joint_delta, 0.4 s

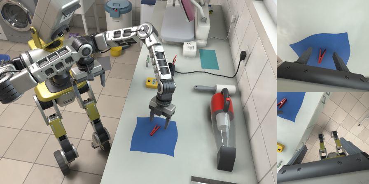R joints 113 7 -78 92 -66 102 -89, 339 42 214, 0 0 -100, 0 -100 0, 110. L joints -62 144 40 76 130 -61 129, 543 271 30, 6 -15 -99, 94 35 0, 69. Torso joints 360. Camera 1028 -190 877, -59 41 -70, 57 82 1

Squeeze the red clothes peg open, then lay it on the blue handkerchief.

R500500500499500500500500 L575504516476527403495541
